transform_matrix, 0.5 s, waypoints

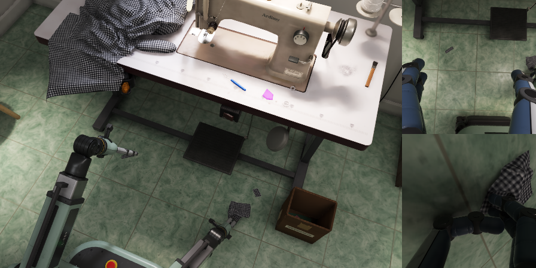R 595 -331 -3, 47 -16 -87, 83 -28 49, 0, tips 0 28 104, 12 37 147, -12 37 147. L 589 170 522, 47 0 -88, 0 -100 0, 126, tips 0 75 145, 12 -74 147, -12 -74 147. Camera 147 -354 1716, 45 18 -87, 38 -93 0
right matrix: 0.320 0.826 0.465 0.595 0.948 -0.279 -0.156 -0.331 0.001 0.491 -0.871 -0.003; gripper: 0.000; thumb: 0.000 0.028 0.104; index: 0.012 0.037 0.147; middle: -0.012 0.037 0.147
left matrix: 0.883 -0.005 0.470 0.589 -0.003 -1.000 -0.004 0.170 0.470 0.002 -0.883 0.522; gripper: 0.126; thumb: 0.000 0.075 0.145; index: 0.012 -0.074 0.147; middle: -0.012 -0.074 0.147

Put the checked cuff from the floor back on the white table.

right matrix: 0.653 0.663 0.366 0.574 0.757 -0.570 -0.318 -0.296 -0.002 0.485 -0.874 -0.004; index: 0.012 0.034 0.146; middle: -0.012 0.034 0.147
left matrix: 0.883 -0.005 0.470 0.589 -0.004 -1.000 -0.004 0.170 0.470 0.002 -0.883 0.522
